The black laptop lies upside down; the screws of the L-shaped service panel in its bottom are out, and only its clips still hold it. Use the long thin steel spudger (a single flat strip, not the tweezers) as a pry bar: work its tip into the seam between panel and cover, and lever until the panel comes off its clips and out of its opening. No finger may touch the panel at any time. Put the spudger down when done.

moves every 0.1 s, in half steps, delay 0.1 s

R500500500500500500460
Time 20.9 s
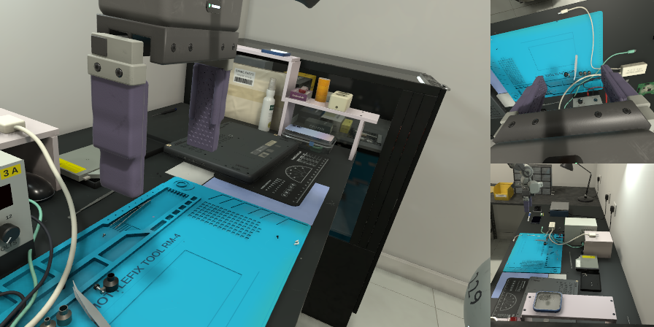C524 R487530310500600500459500409094e558427310

R496502507500504500460
R489504517499512502460
R481508535498522504500
R471512550497532505460
R465516563497540505500
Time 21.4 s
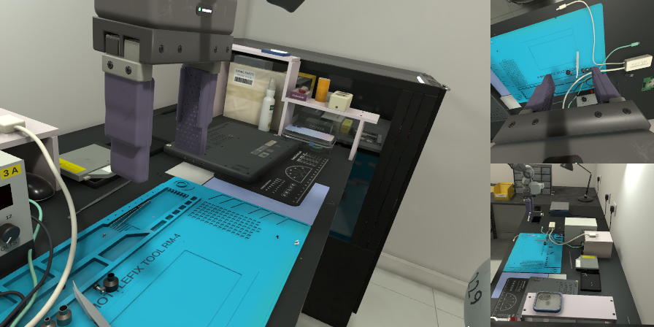C524 R485531313499600500454499411064e557428310

R462518568497544505500
R462518568499544506500
R462518568499544506500
R461516566499542506500
R461518566497542505500
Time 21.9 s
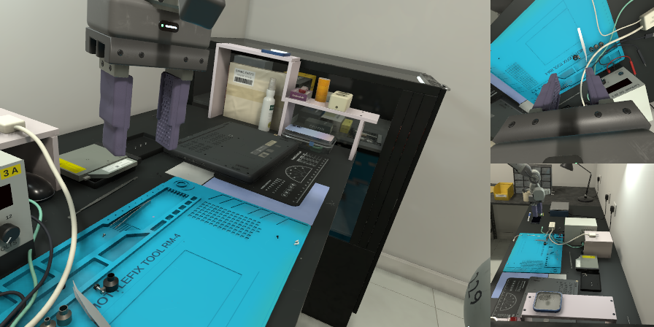C524 R476536329494600499425495434046e551433315

R463518567496542507500
R462518568498544508500
R462516568499544506500
R460516567499544506500
R461516566499542506500
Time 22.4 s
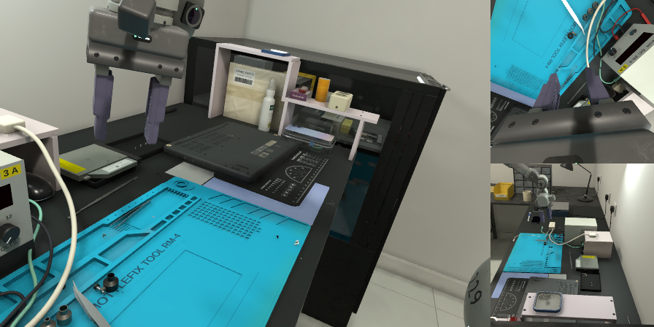C524 R468539343490599499409491460046e544440320

R462518568498542508500
R463518567498544508500
R460518567497544505500
R459518569497544505500
R458518573497542505500
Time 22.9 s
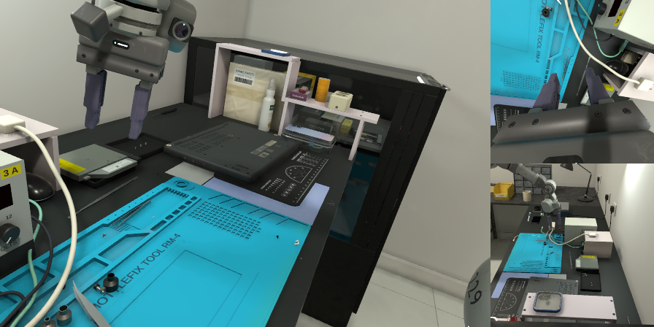C524 R458544360486599502401486496046e538450326

R458520577498542508500
R456520576498542508500
R459518569499538506500
R468514556500530504500
R481510535500520504500
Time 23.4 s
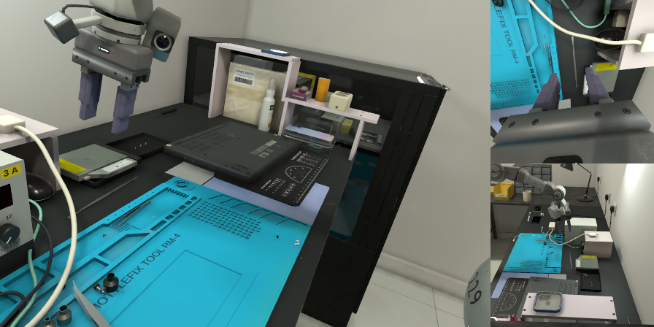C524 R448548376483598505406482528046e531466334

R492504516
hold
hold
hold
R500504500
R500518500e498522499
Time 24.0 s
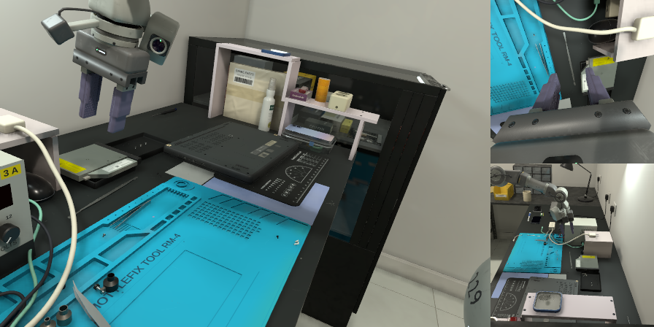C524 R447549379481598507408480534046e530472337

R500536500e498542499
R501554498e500558500
R500560500e499560502
R500562500e499560502
R500558500e499556502
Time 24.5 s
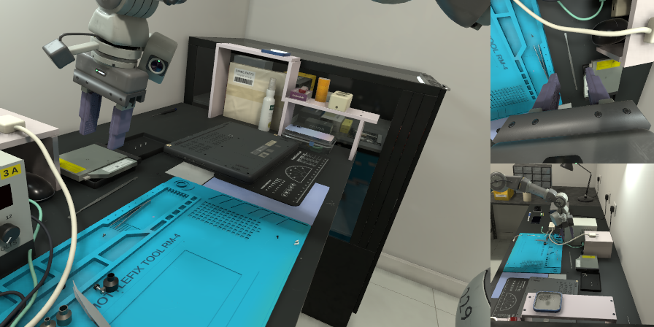C524 R446556379482598507408480534046e530480337

R501544498e500550500
R502524501
hold
R500498500
hold
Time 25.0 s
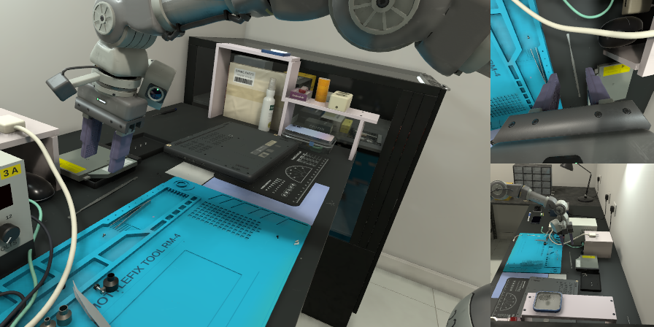C524 R446567379481598507408480534046e530489337

hold
hold
R497514505500500500460
R494530513501500503460
R490546520502500505460
R489550522
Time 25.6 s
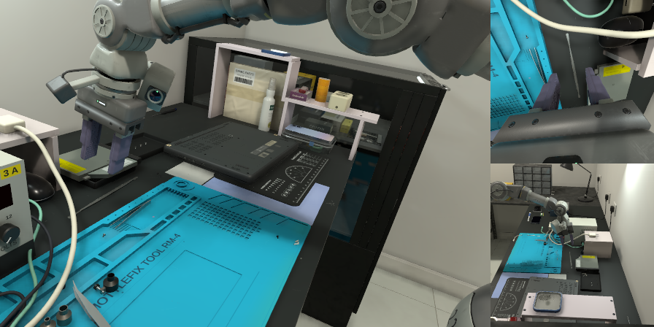C524 R446569380481598507408480534046e530491338

R488554521502500505500
R487554522502500505469
R488552521504500506500
R490546520502500505500
R490538511
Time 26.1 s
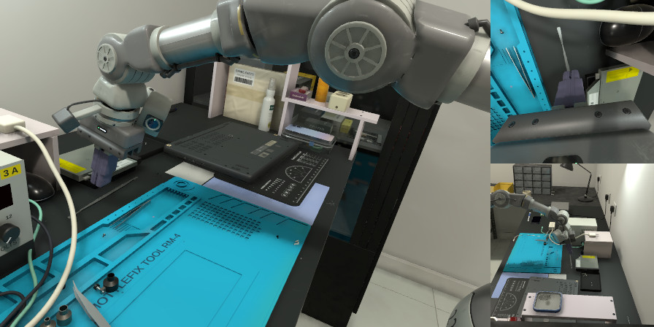C524 R443581385477597508409476533000e529502342

R492530507501500503500
R494524504
R499520502
R507512499
R516510494
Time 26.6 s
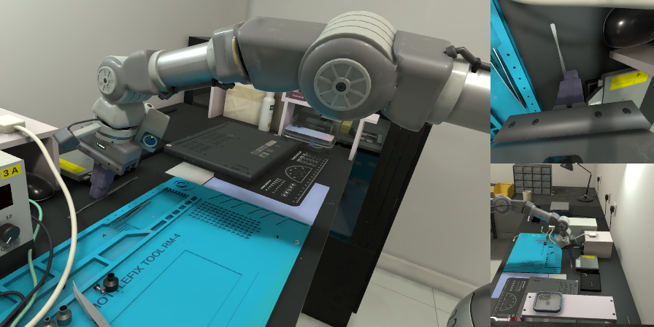C524 R442587387476597509409474533000e528509344

R528510489
R536510486
R536510486
R533510487
hold
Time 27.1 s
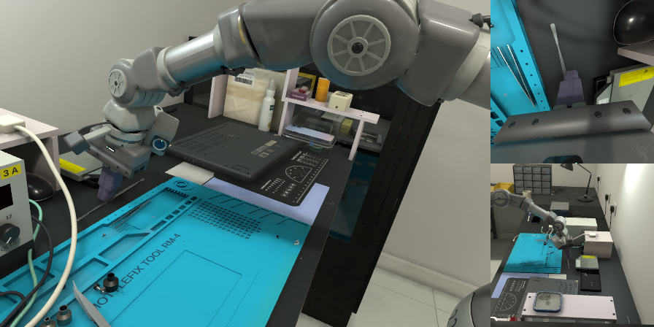C524 R446587385475596509410473533000e529499341

hold
hold
hold
R505498498
R506490496497500496521
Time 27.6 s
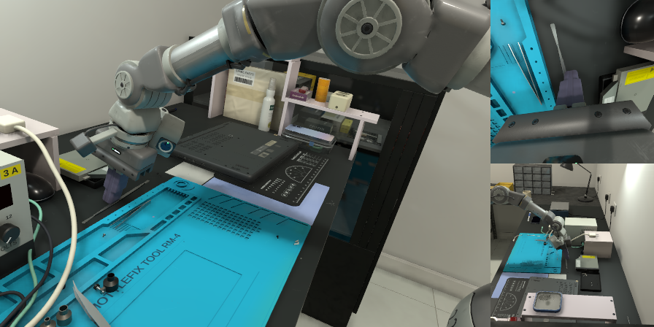C524 R448588384475596509409473533000e529495340

R506482487495500488500
R503478479493500479500
R504482473491500473500
R504490473489500472500
R507494481492500480500
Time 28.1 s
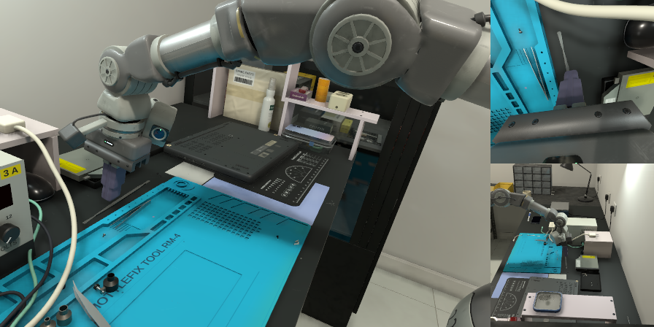C524 R449584381485599505407484534000e528499340

R504498491
hold
R500498500500500500500
R500500500
hold
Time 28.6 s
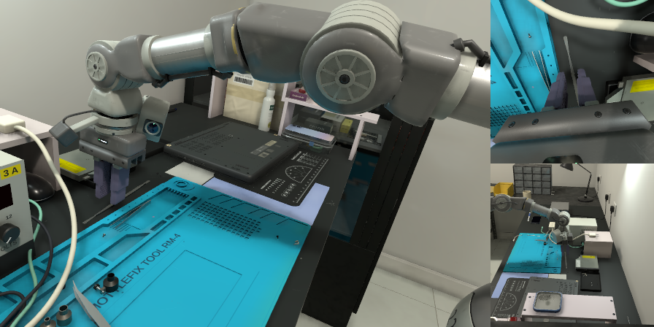C524 R450584379494600502406494534021e528506342

hold
R502506501500500500494
R502514501501498503500
R502522501
R500524500
R500522500
R499518502
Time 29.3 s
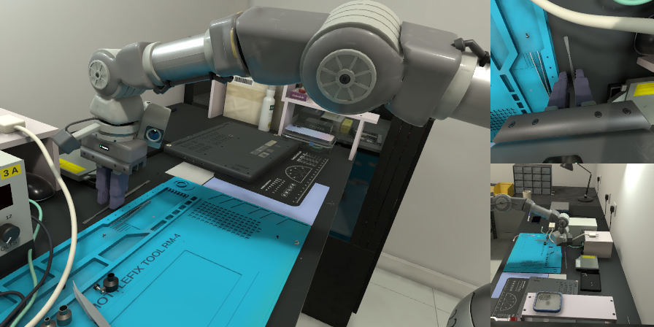C524 R450587379493600502406492533015e528507341

hold
hold
R500508500
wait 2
R500508500500500500485
hold
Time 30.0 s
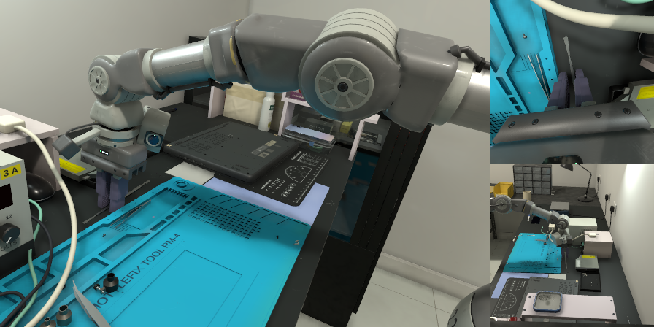C524 R450588379493600502406493533015e528509342

R499506502
hold
hold
R500506500
hold
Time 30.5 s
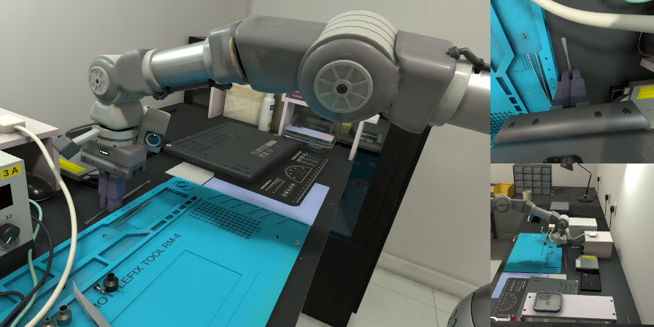C524 R450589379493600502406493533005e528509342

hold
R500496500
R502486501
R504464500
R505444503502498501500
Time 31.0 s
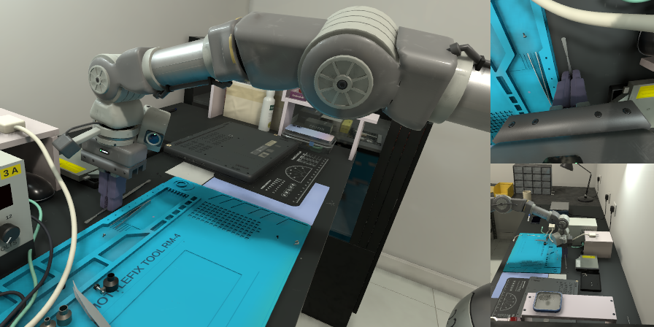C524 R450587379493600502406493533005e528508342

R512434512506492501500
R518430527510486503500
R528428543516476503500
R535430557520470505500
R540436564524466505500
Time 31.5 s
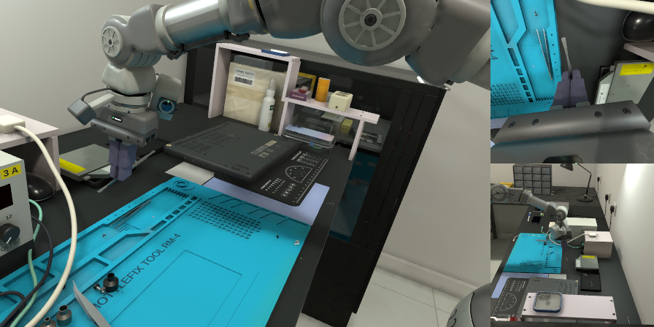C524 R454573385490599508403488523005e530493340

R541442567524464505500
R541456567524464505500
R539468566523464507500
R540482564525464508500
R541486562525464508500
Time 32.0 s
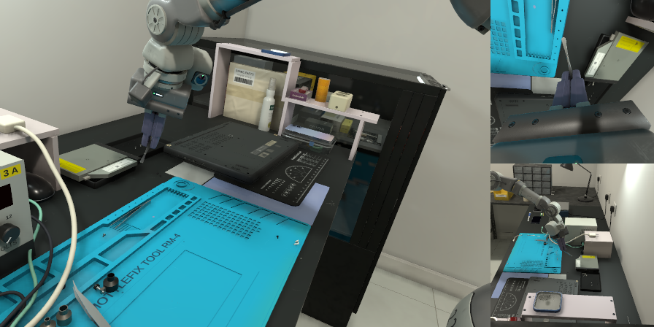C524 R462563398482596521402483495005e537476340

R541490562525464508500
R540490564523462507500
R540490564523464507500
R540488564525464508500
R540490564525464508500
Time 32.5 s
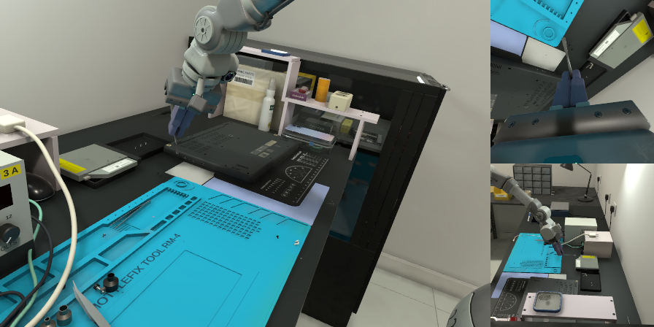C524 R471560413469590531409481464005e545466346

R540490564525462508500
R542494565523464507500
R540494564523464507500
R541502562522466506500
R540508564522466506500
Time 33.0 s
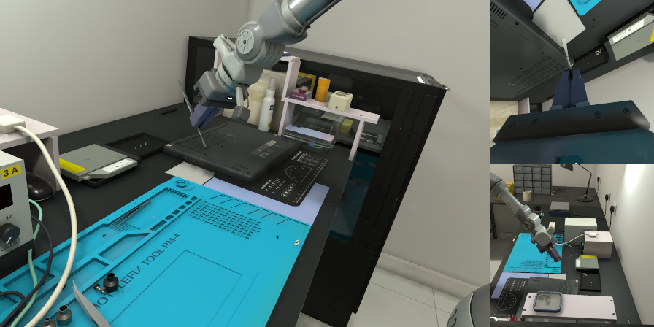C524 R480559427454581537424486436005e558462360

R541518562521468508500
R540522564521468508500
R537524560519470507500
R535522557517474506500
R528518543513480506500
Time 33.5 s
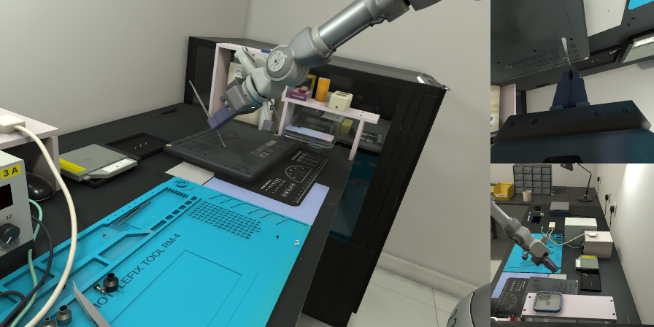C524 R489563443441572536445497416005e576468380

R521512530509486504500
R511506514
R504504506502496501500
hold
R502500501
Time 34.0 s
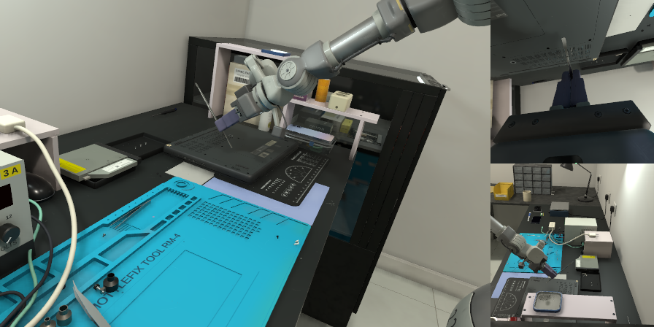C524 R493565448436568535453500412005e587475389

hold
hold
R497500505501500503500
R494500513502500505500
R490500524505500509500
R487500531507500512500
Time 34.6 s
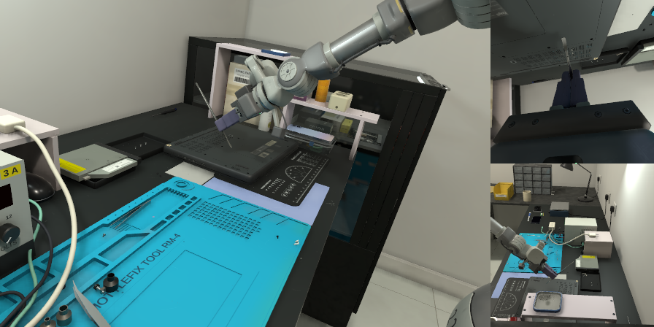C524 R492565449435567535453500412005e588477390

R486502538508500515500
R486502538508500515500
R486502538508500515500
R487504536506502514500
R490508529505502512500
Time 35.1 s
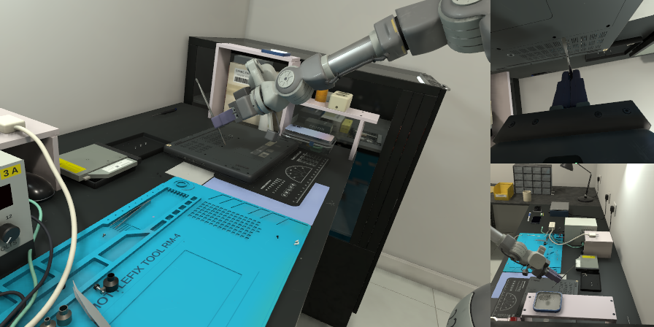C524 R489566457429559538453500412005e591486396

R494510522
R498508513503500504500
R499508506
hold
hold
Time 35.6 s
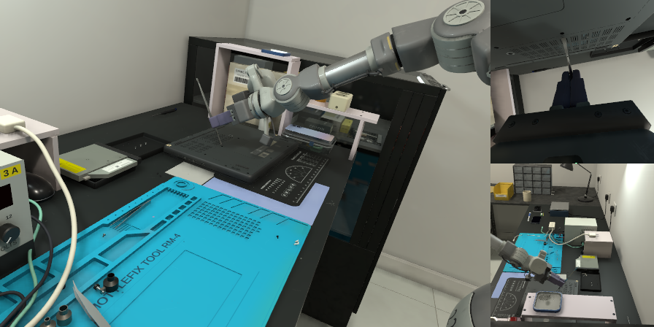C524 R488568462426554540452500412005e593494398

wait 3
R501504498
R502508496
R504510497
R504508497
R504506497
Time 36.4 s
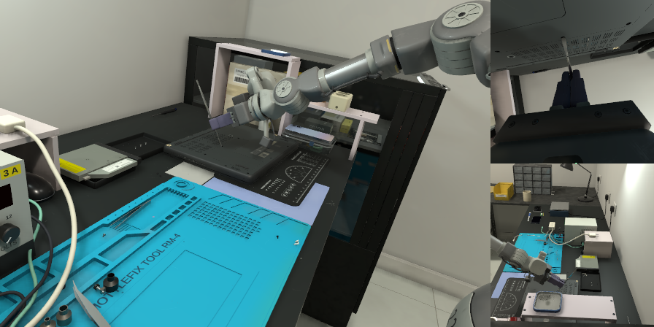C524 R488569462426554540452500412005e593495399

hold
hold
R497504492510492494500
R494504486519486489500
R492504485522484486500
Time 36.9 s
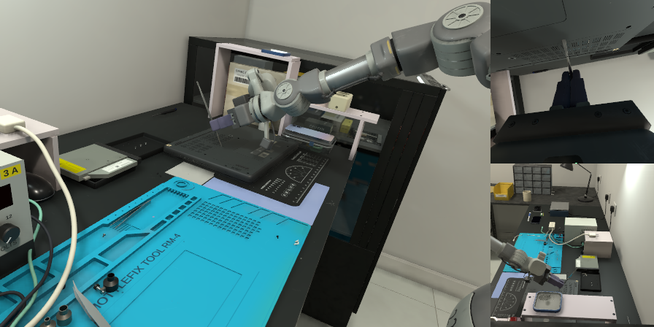C524 R488570461426553540453501412005e593495399

R495504487517486488500
R497502492510490494500
R498498495
R500496496
R499494497
